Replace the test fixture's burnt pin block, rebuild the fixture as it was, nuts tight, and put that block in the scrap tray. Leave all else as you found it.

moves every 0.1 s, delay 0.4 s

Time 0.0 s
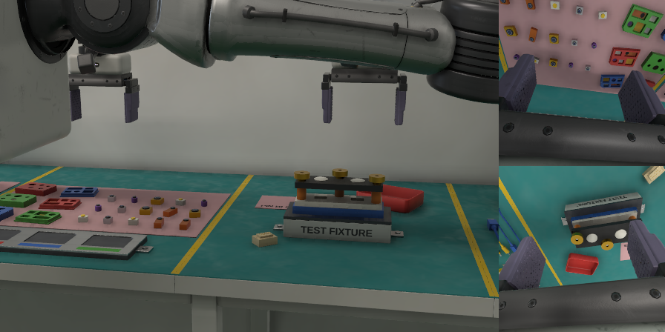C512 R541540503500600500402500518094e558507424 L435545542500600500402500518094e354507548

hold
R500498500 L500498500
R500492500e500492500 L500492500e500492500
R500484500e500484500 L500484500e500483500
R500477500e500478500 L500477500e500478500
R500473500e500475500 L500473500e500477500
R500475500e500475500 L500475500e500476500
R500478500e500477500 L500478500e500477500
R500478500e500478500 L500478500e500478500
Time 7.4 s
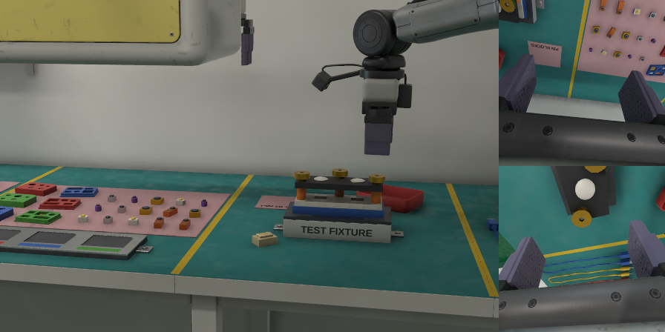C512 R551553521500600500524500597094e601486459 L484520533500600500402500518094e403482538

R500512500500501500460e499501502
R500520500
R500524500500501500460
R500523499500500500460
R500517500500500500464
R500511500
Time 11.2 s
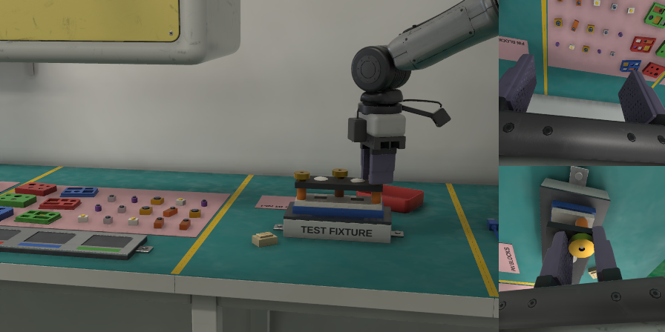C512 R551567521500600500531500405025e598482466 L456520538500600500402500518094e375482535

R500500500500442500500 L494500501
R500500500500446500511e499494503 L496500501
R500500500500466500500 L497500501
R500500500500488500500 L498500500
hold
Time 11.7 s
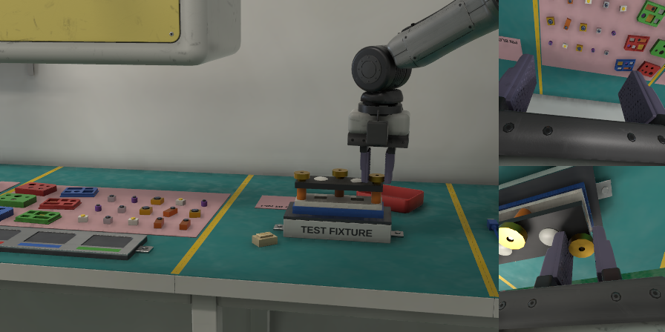C512 R551567521500600500599500486025e598479468 L451520539500600500402500518094e370482534

hold
hold
hold
hold
R500500500500523500500
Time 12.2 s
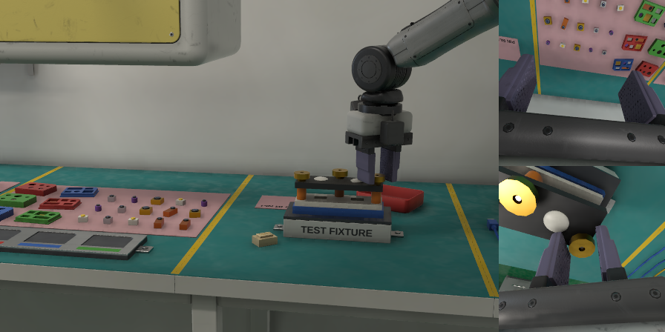C512 R551567521500600500593500537036e597477469 L450520540500600500402500518094e369482533

R500500500500546500500
R500500500500555500500e501502498
R500500500500555500500
R500500501500555500500
R500500500500555500500
R500500499500555500500
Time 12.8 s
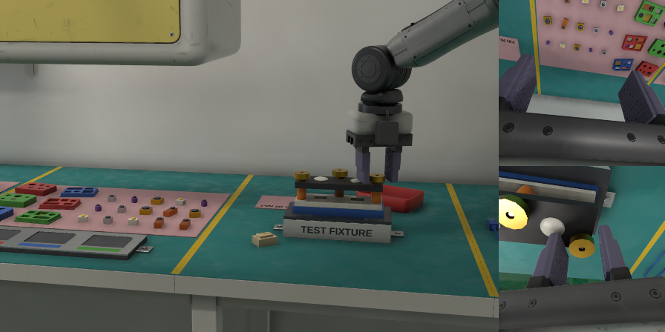C512 R551567521500600500600500504036e598479468 L450520540500600500402500518094e369482533

R500500500500555500500e500503499
R500500500500555500500
R500499501500555500500
R500500500500555500500
R501501499500555500500e501504497
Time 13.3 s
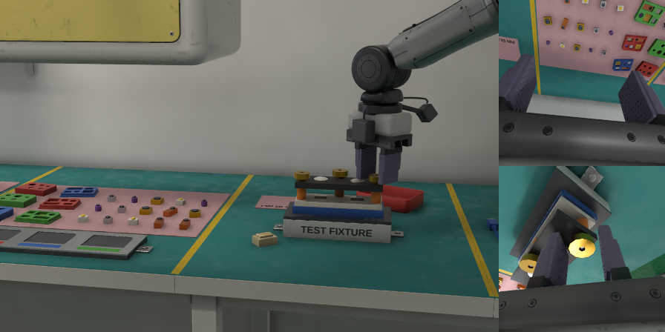C512 R551567521500600500544500410036e598482466 L450520540500600500402500518094e369482533

R500500500500555500500
R500500500500555500500
R500500500500555500500e500505498
R500500500500555500500
R500500500500555500500
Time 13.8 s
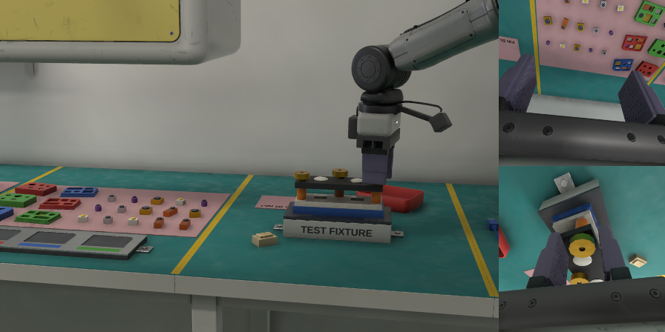C512 R551567521500600500445500417036e599484465 L450520540500600500402500518094e369482533

R500500500500555500500e500503499
R500500500500555500500
R500500500500555500500
R500500499500555500500
R500500500500555500500e500503498
